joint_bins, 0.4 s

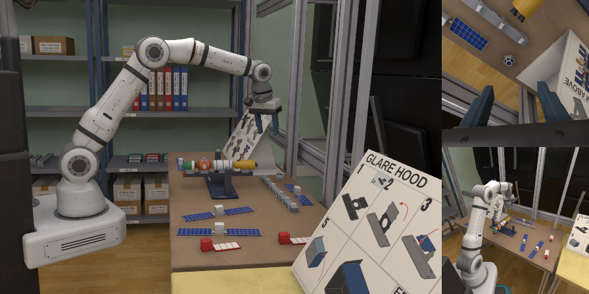R joints 18 29 74 7 62 143, 689 -178 192, 28 3 -96, -27 96 -5, 55. Torso joints 357. Base. Camera -297 -1170 429, 60 77 -21, 79 -61 2

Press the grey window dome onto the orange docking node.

128 151 141 133 84 156 129 128 128 128 128
